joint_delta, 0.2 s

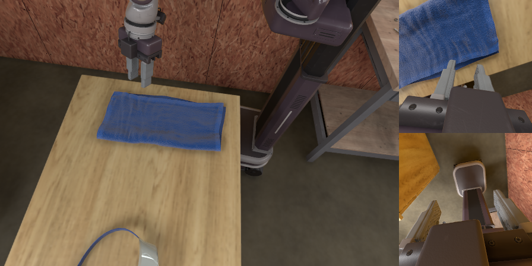R joints -35 16 -2 114 0 52 35, 350 13 1247, 0 0 -100, 0 -100 0, 94. L joints 32 31 28 80 -20 35 47, 442 475 1105, 2 24 -97, 89 -44 -9, 35. Torso joints 890. Camera 268 916 1635, -1 -51 -86, -98 -17 12

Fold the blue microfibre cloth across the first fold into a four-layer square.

R500500500500500499500500 L574405541610561433476504
